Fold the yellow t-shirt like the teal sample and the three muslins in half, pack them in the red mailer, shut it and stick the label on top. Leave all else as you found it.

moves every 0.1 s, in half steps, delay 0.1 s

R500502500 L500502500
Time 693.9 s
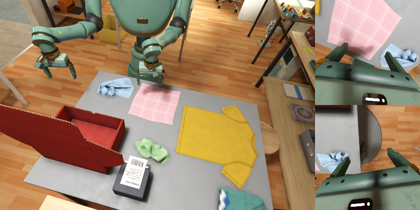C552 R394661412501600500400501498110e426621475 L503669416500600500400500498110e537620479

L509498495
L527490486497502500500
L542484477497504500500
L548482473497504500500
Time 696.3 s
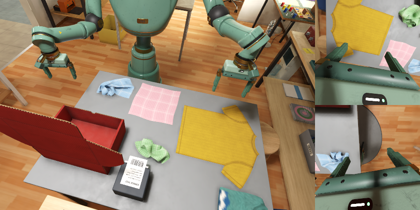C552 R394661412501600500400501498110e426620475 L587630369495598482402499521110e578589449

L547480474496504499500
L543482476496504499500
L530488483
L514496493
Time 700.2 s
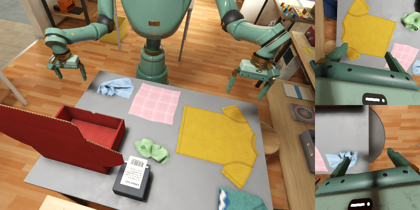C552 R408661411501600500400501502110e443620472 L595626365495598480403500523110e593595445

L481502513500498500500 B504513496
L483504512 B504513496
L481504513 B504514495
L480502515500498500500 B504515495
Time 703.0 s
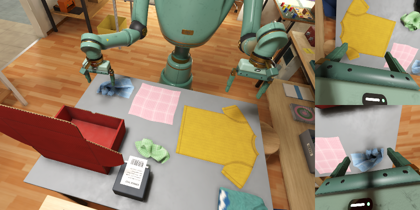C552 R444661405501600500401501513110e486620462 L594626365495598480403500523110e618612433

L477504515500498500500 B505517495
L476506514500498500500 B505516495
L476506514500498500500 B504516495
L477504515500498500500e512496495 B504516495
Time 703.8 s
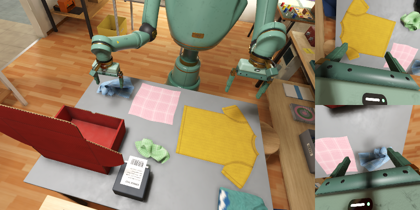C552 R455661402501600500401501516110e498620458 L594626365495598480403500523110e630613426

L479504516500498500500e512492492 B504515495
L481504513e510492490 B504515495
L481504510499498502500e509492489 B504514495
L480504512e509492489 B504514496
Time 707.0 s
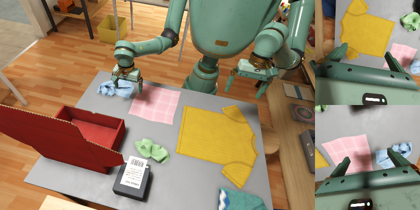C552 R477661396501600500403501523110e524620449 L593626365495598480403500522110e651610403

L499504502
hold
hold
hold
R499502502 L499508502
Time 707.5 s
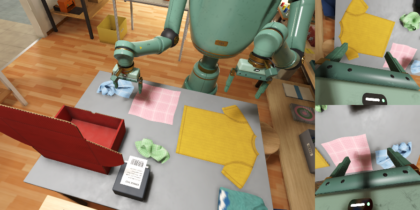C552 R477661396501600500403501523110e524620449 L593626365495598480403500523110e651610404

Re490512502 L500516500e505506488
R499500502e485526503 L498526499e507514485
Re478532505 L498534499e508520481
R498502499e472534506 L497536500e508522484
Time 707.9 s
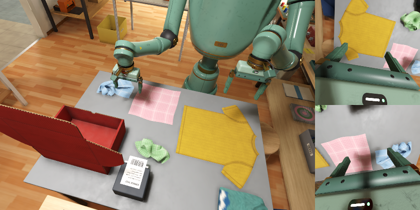C552 R477660396501600500403501523110e522625450 L593629365495598480403500523110e652615403

Re468534507 L499536502e508524484
R499504502e467530509 L500532500e508520484
R499506502e468522510 L500524500e507512485
Re475512508 L499514502e506504487
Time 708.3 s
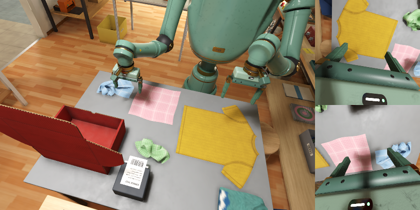C552 R477660396501600500403501523110e517632451 L593636365495598480403500523110e652621402

Le505496488
hold
hold
hold
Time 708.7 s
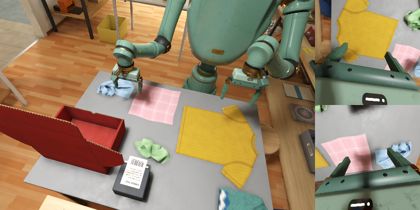C552 R477660396501600500403501523110e516632452 L593637365495598480403500523110e652621401

R519512502500500500495 L505516509501500498495e515496497
R540518505500500500488 L513530519503500500488e529500503
R555522506 L520538526503500500500e538502508
R562526507500500500492 L524542530504500498492e542502509
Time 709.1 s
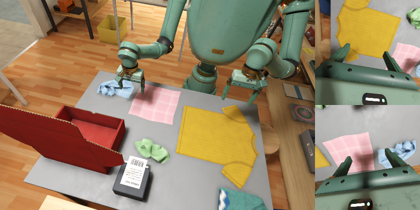C552 R485663397501600500403501523098e522634453 L596642369495598481403500523098e657622404

R570528506 L526548534506500499500e548502508
R570528506 L525548536506500499500e549498507
R545520506e520508519 L515532523e531494500
R516510503e481504520
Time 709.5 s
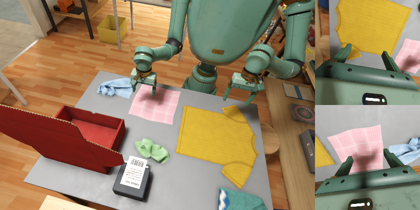C552 R498667398501600500403501523090e533636457 L601650375496599484403500522090e666623406

R504508501500500500491e466504519 L501508506501500498491
R535518505e505504519 L512526520504500498500e526494500
R566526508e542506521 L525544533506500499500e540498512
R553520505e515506523 L521534525
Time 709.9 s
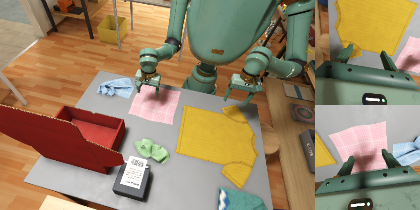C552 R506670399501600500403501523081e535637462 L603655379497599487403500522081e670623408

Re465504520 L507514511
R497506500e439502520
R502508501498500499490e446500518 L497506503501500498490
R540516505e495502519 L515528520503500500500
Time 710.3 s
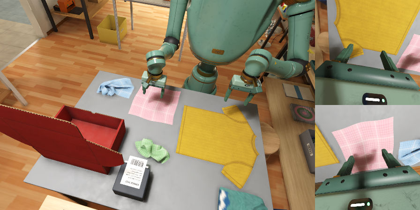C552 R509671399500600500403500523071e528638466 L604656380497599487403500522071e671624409

R579528508500500500490e547504518 L531552538506500499490
R596534512e558504521 L537562546507502498500
R596536509500500500491e532504527 L536562548507502498491
R592534508e508502525 L532562547507500498500
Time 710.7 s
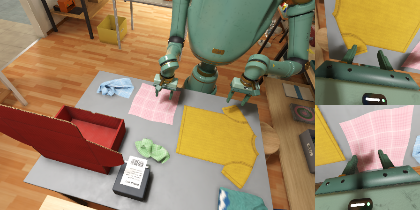C552 R528677401500600500403500523052e538639471 L612668389498600492403500523052e679627419

R589534508498500499491e499502520 L530560545506500499492
R586532509e501502514 L531556544504500498500
R582530508498500499494e502500507 L531552541504500498493
R575528507e499500502 L526546534506500499500
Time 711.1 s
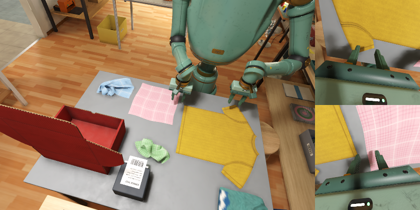C552 R547683402500600500403500523037e539639474 L618680398499600496403500523037e685627427

R566526508498500499495e506500499 L523544532506500499495
R556522507e507500498 L520538529504500498500
R547518505e502498494 L517530524504500498500
R526510503e498500493 L509520515
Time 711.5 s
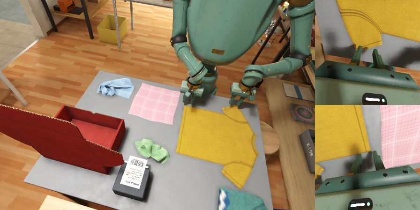C552 R559688404500600500403500523032e541639474 L623688404500600500403500523032e689627432

hold
L499502502
hold
hold
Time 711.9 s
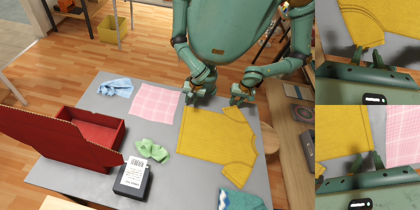C552 R560688404500600500403500523032e541639474 L623688405500600500403500523032e689627432

R500504500
R500510500 L499508502
R500520500e494500495 L499520502
R500528500e491500495 L500528500
R500530500e491500495 L500530500
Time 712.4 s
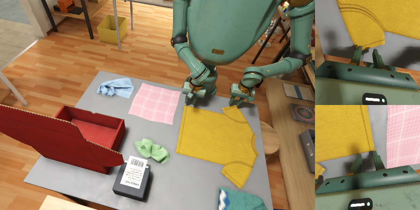C552 R561691404500600500403500523032e540639474 L623691405500600500403500523032e689627432

R500526500e493500496 L502524501
R497518500e497500497 L502516501
R497512500 L499512502
R500512500 L499512502
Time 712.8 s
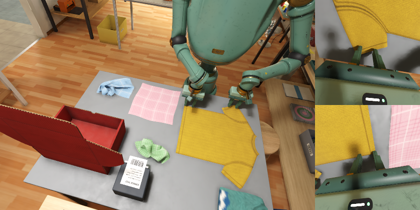C552 R560695404500600500403500523032e540639473 L624695405500600500403500523032e688628433

R499510502
L499504502
hold
hold
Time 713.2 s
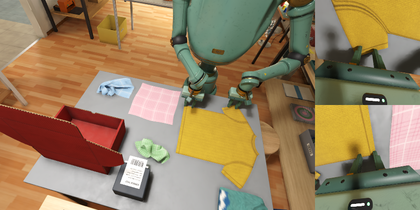C552 R561696404500600500403500523032e540639474 L624696405500600500403500523032e688628433

hold
hold
R499504502
hold
R500504500 L499502502
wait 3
R499504502 L499504502
R499506502 L499506502
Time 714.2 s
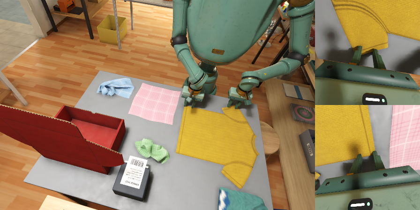C552 R561696404500600500403500523032e541639474 L623696405500600500403500523032e688628433

R499508502 L499508502
R499508502
L500506503
hold
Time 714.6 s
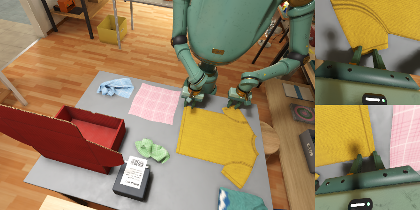C552 R560697404500600500403500523032e541639474 L623697405500600500403500523032e688628433

L500502500
hold
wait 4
R499506502 L499504502
R499508502 L499506502
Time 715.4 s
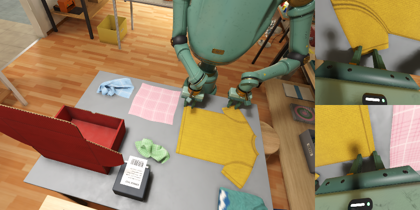C552 R560697404500600499403500523032e541639474 L624697405500600500403500523032e688628433

L498508499
R499510502 L498508499
Re491500495
hold
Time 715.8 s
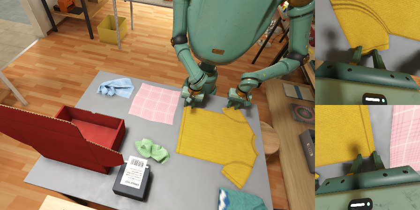C552 R560697404500600499403500523032e540639473 L624698405500600500403500523032e688628433

hold
R499510502501500498495 L499504502500500500495
hold
hold
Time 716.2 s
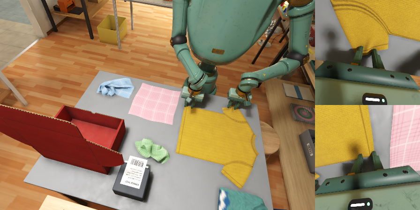C552 R560697404500600499403500523028e540639473 L624698405500600500403500523027e688628433

hold
R499510502500500500495 L498504499500500500495
hold
hold
R499510502503500500495 L499504502500500500496
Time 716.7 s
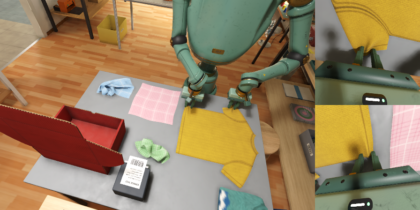C552 R560697403500600499403500523023e540639473 L623698405500600500403500523022e688628433

hold
R499510502501500498495 L500506500500500500495
hold
hold
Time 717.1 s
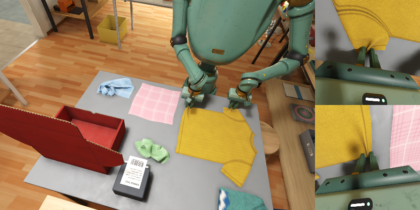C552 R560697403500600500403500524014e540639473 L623698405500600500403500523013e688628433

R499510504500500500496 L500504500500500500496
hold
R500510503501500498497
hold
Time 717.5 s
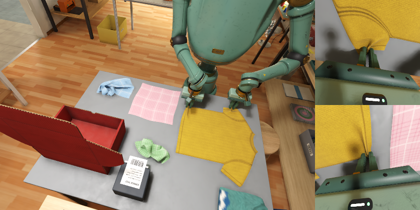C552 R560697403500600499403500524006e540639473 L623698405500600500403500523009e688628433

L499506502498500499497
hold
L499504502500500500503
hold
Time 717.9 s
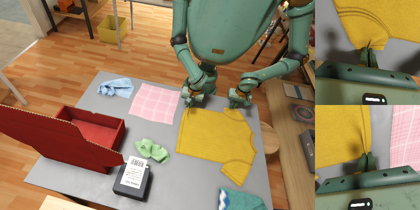C552 R560697403500600499403500524006e540639473 L623698405500600500403500523005e688628433

R499510504502500501495 L500506500500500500495
hold
hold
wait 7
R498498499504500498500 L498484493503500500500
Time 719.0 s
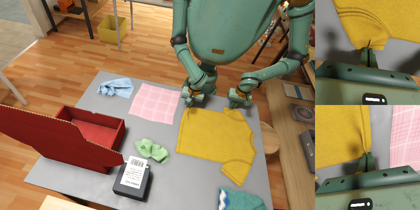C552 R560697403500600499403500524003e540639473 L623698405500600500403500523003e688628433

R497486495 L497462485504500498500
R496480489504500498500 L495454478504500498500
R496480489506500499500e497498479 L492456475504500498500
R496480486506500499500e501498477 L492458472506500499500
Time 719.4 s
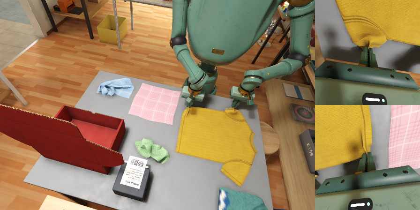C552 R560693402501600503403500524003e540638470 L622689401501600503403500523003e687627429

R496482486504500498500e501496477 L491460467506500499500
R496482483504500498500e496496473 L491464464504500498500
R496484483506500499500 L489468463504500498500
R495486481506500499500 L489472460504500498500
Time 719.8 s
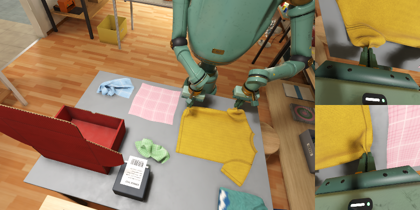C552 R559689398502600507403500524003e539638464 L621680393501600506403500523003e684626422

R494490479e500494472 L490474456504500498500
R494492479504500498500e502492473 L488478454506500499500
R494492479504500498500 L487482453506500499500
R492494478506500499500 L487488453504500498500
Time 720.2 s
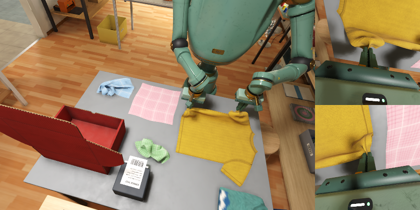C552 R558686393503599510403500523003e540636458 L618675383502599510403500523003e679624414

R493496476 L487492453504500498500
R495500478504500498500 L488498451504500498500
R495502478504500498500 L487502450503500500500
R492504478503500500500 L488508451503500500500
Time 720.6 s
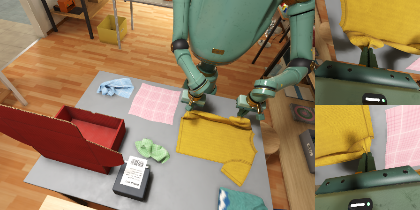C552 R557685388504599514403500523003e540634452 L616674372503599514403500523003e672621406

R492508478503500500500 L487512453503500500500
R494510479504500498500 L488518454503500500500
R495510481504500498500 L490520458503500500500
R496508489 L492514475
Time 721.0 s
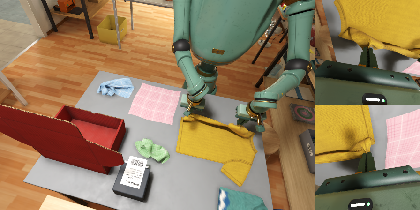C552 R556687383504598517403500523003e541631446 L613677362504598517403499523003e664620401

L496506492498500499500
hold
hold
hold
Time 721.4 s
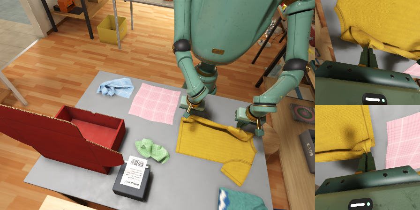C552 R556687383504598517403500523003e541631445 L613677361504599517403500523003e663619401

hold
hold
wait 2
R500508500503500500500 L498514496503500500500
R502514501507500498500 L498526493507500498500
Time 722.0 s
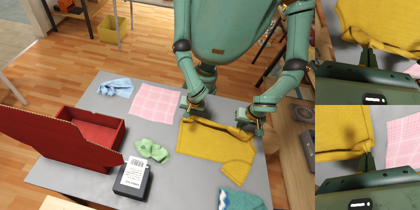C552 R556687383504598517403500523003e541631445 L613678360504598517403500523003e662619401

R500516500508500499500 L496528492507500498500
R497516500507500498500 L496528492507500498500
R499516502507500498500 L495528491506500499500
R499516502506500499500 L496528492506500499500
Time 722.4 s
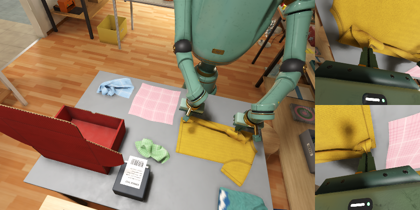C552 R556690383506597523403500524003e542629441 L613684358506597523403500523003e656618399

R500514500506500499500 L497524495504500498500
R500512500 L498520496504500498500
R499510502503500500500 L498518496
R499510502503500500500 L497518497503500500500
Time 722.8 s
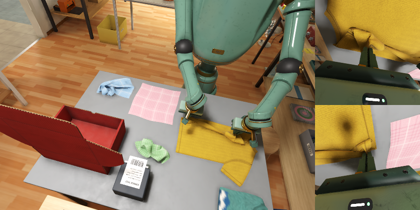C552 R556693383506596526403500523003e542628439 L612688357506596527403500523003e651617397

R499510502504500498500 L497518497503500500500
R499510502 L498518496503500500500
R499510502503500500500 L497520497
R500510500503500500500 L497518497501500498500
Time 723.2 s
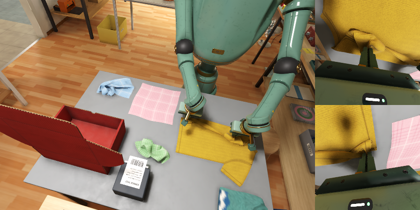C552 R556694383507595529403500523003e543626437 L612692356507595529403500523003e646616396

L498512499
hold
hold
hold
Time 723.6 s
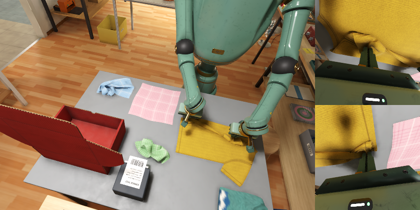C552 R556695383507595530403500523003e543626436 L612694356507595530403500523003e645615396

R499496504497500500500 L499484507497500500500
R501488508496500502500 L503464515496500502500
R501484511493500502500 L507458524494500501500
R501484514493500502500 L507460529494500501500
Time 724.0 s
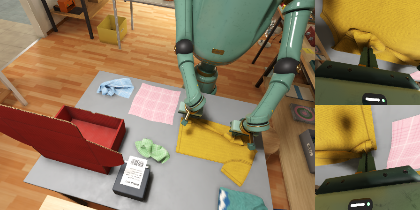C552 R556693384507596528403500524003e543629441 L612688358506596527403500523003e653619399

R501486514493500502500 L506464534494500501500
R503488515494500501500 L508468538496500502500
R503492518494500501500 L510472542496500502500
R503494521495500503500 L509476546494500501500
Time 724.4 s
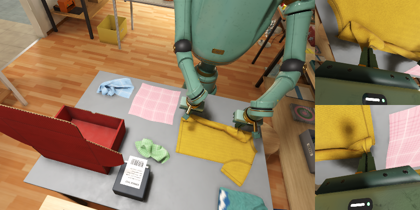C552 R557689387506597522403501524003e542632447 L614680365505597522403500523003e664621403

R503494521493500502500e487514528 L509482549494500501500e544510526
R503496521493500502500 L511486550494500501500
R502500523494500501500 L509492552494500501500
R505502522494500501500e487510525 L511500553496500502500
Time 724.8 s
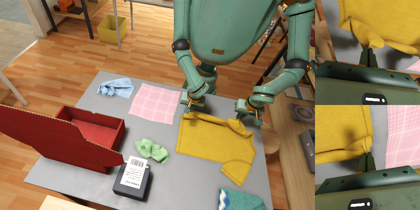C552 R558687392504598517403500524003e541635454 L616676375504598517403500523003e673623409

R505504522493500502500e487508525 L512506551495500503500
R503508521493500502500e494508529 L512510551493500502500
R503510521493500502500e497508529 L509516552494500501500
R503512521493500502500e493508528 L511524550494500501500
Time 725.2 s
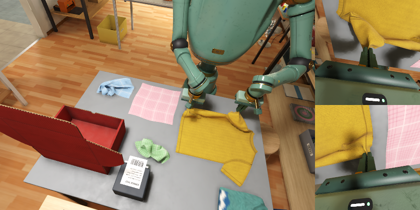C552 R559688396503599512403500524003e540637461 L619677387503599512403500523003e680625417

R503514521494500501500 L509530546493500502500
R503516521494500501500 L510532544493500502500
R503518518493500502500e500506528 L510536542493500502500
R502520517493500502500e494504526 L508542540493500502500
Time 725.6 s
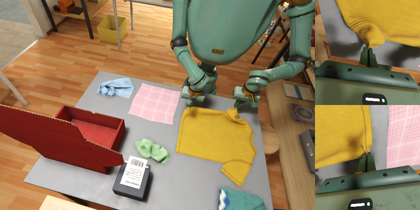C552 R560691401502600508403501524003e540638467 L621683396501600508403500523003e685627426

R503522515493500502500e492504525 L506546534492500501500
R503522513492500501500e495502522 L506546531492500501500
R501524511493500502500e499502523 L506548528493500502500
R502522510493500502500 L503546521494500501500
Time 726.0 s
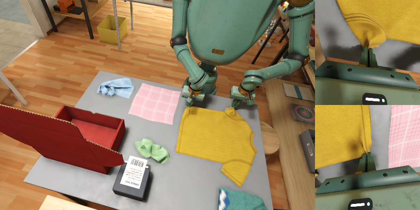C552 R560695403501600502403500524003e540639472 L623692404501600502403500523003e687628433

R501514506 L503530513
R499506502 L499510504499500502500
hold
hold
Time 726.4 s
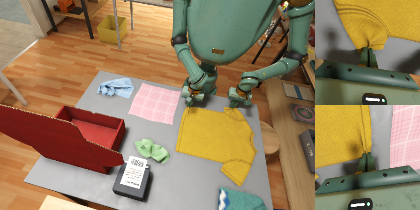C552 R561697404500600500403500524003e541639474 L624697406500600500403500523003e688628435

R499502502500500500510 L499502502498500499510
R499504502500500500506 L499504502498500499506
L499504502500500500500
hold
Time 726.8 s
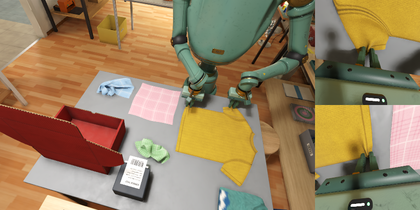C552 R561697404500600500403500524008e541639474 L624697406500600500403500523008e687629435

R499504502500500500508 L500502500500500500508
hold
hold
hold
